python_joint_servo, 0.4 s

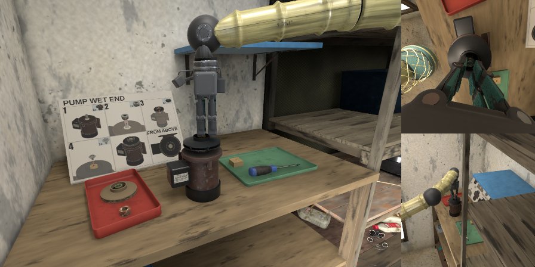R joints 118 20 65 77 119 83 0, 852 -18 205, 1 0 -100, 77 -64 0, 17. Torso joints 527. Camera 392 316 365, 79 -54 -30, -57 -82 -3
arm.servo_j([2.064, 0.341, 1.136, 1.350, 2.076, 1.443, -0.006])
arm.gripper.move(0.017)
torso.move(0.527)

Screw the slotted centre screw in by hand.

arm.servo_j([1.993, 0.355, 1.240, 1.312, 1.997, 1.509, -0.835])
